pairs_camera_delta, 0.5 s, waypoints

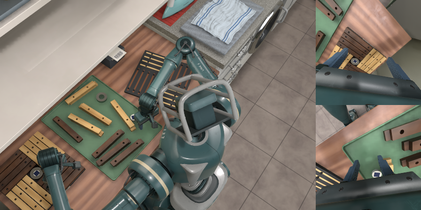R -58 90 1692, -6 51 86, -79 51 -36, 52. L -382 284 1367, -6 51 86, -18 84 -51, 110. Base. Camera 2399, 6 -51 -86

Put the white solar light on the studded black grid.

R: position x=-11 y=-18 z=-8 rotation rx=-1.0 ry=+8.4 rz=+14.3 | L: position x=+0 y=+0 z=+0 | base forward=+0 left=+0 turn_left=+0.0
